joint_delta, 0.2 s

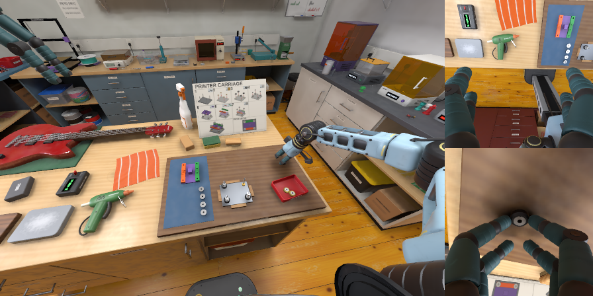R joints 93 64 -116 83 -83 50 82, 551 -383 899, 26 12 -96, -41 91 0, 20, tips 18 -17 131, 19 19 131, -19 13 130, -19 -15 130. L joints 153 29 -139 59 -42 111 -75, 475 304 1351, 0 0 -100, 0 -100 0, 112, tips 19 66 131, 19 -66 131, -19 -66 131, -19 66 131. Torso joints 746. Base. Head -10 45. Camera 133 -13 1448, 69 -12 -71, -17 -98 0

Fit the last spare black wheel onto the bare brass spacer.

R498499499498498497499484t500507497i500485495m500491497r500510496 L499498500498500501500500 B500500500
